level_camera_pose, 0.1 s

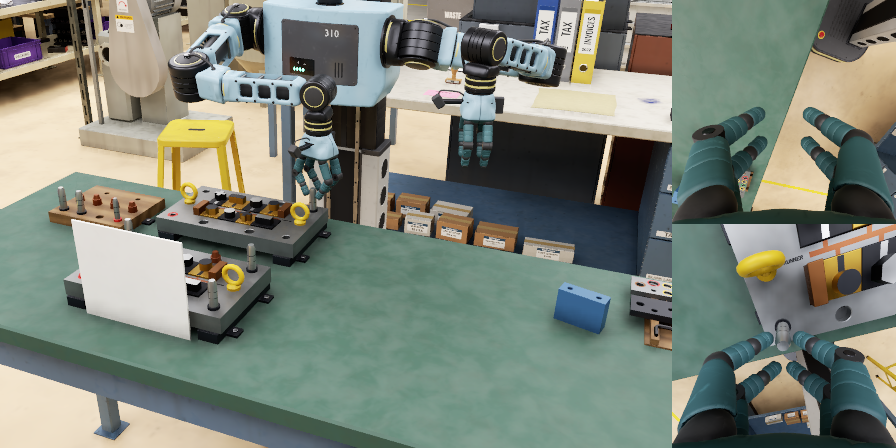R -33 619 1433, -1 100 1, -80 -1 60, 19, tips 18 -18 130, 19 17 131, -19 10 129, -19 -10 129. L 285 498 1336, 1 100 0, 7 0 100, 38, tips 19 27 131, 19 -27 131, -19 -27 131, -19 28 131. Base. Camera 717, 1 44 90, 100 -1 0
R492655608499600501420499560019t500500500i500500500m500500500r500500500 L571625584501600500507500600038t500500500i500500500m500500500r500500500 B500500500

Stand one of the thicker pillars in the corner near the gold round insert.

R489646608499600501421499561032t500495500i500506500m500512502r500488502 L571625584501600500507500600039i500500499
